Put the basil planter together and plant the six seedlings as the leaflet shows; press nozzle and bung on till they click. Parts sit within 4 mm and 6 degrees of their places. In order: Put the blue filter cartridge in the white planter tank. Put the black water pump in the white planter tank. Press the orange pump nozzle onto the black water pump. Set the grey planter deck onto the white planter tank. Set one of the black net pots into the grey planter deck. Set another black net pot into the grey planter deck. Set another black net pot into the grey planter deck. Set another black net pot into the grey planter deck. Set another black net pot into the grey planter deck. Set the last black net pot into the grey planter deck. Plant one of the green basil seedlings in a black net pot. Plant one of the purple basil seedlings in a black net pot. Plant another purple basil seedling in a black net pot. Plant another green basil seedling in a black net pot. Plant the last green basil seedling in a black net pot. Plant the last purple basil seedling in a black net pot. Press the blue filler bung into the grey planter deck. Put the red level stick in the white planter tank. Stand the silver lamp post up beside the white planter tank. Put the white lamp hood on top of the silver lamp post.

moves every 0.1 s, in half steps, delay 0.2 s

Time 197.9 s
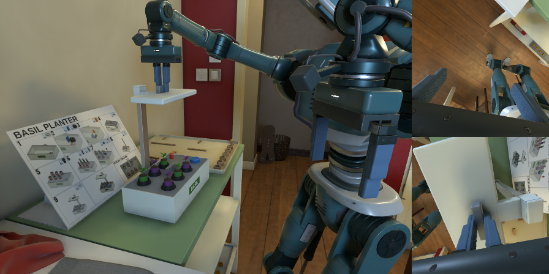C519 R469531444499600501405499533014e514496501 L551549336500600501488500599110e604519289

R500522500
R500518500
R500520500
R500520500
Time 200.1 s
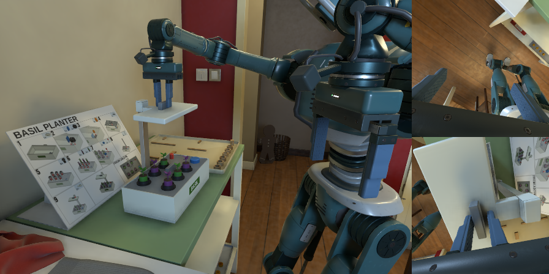C519 R469543445499600501406499533025e513502504 L551549336500600501488500599110e604519289

R504452500e504472491
R522434509e514464507
R544436520e521468526
R569450532
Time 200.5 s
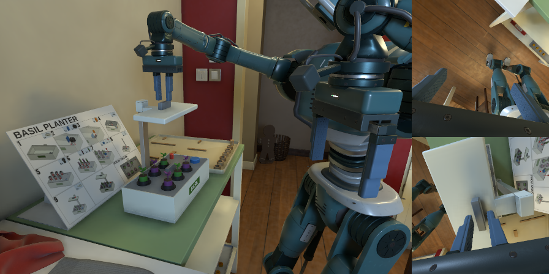C519 R471535445499600501406499533025e514497504 L551549336500600501488500599110e604519289

R587472541500500500540e538482568
R596486545500500500540e544488573
R597496544501500498540e543498571
R595504543499500497533e541508565
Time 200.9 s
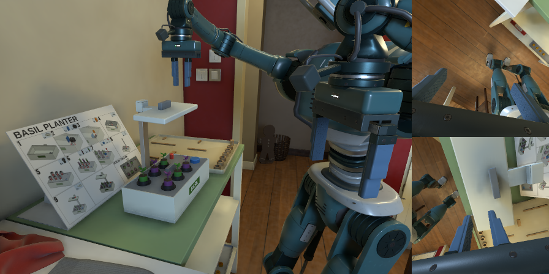C519 R486528452498600501406498533033e519494513 L551549336500600501488499599110e604519289

R591512541e543510562
R571520533
R547524521
R524518510
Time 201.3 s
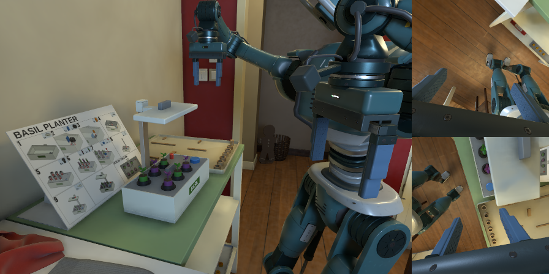C519 R507530462499600501406498534070e530495530 L552549336500600501488500599110e604519289

hold
hold
hold
hold
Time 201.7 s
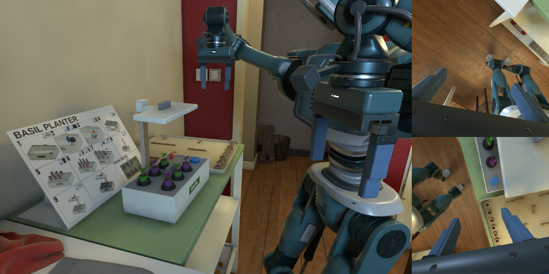C519 R510532463499600501406499533070e532497532 L551549336500600501488500599110e604519289

hold
hold
hold
hold
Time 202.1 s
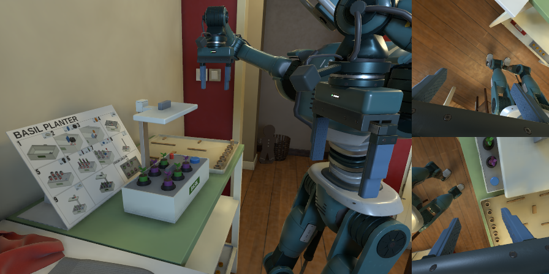C519 R510532463500600501406499533070e532497532 L551549336500600500488500599110e604519289

hold
hold
hold
hold
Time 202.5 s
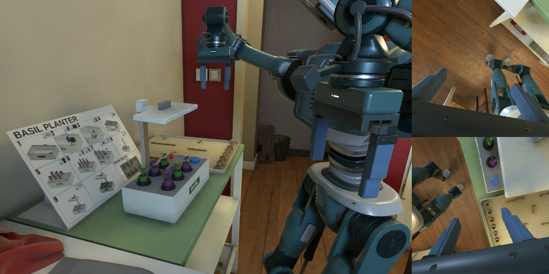C519 R510532463500600501406499533070e532497532 L551549336500600500488500599110e604519289

done
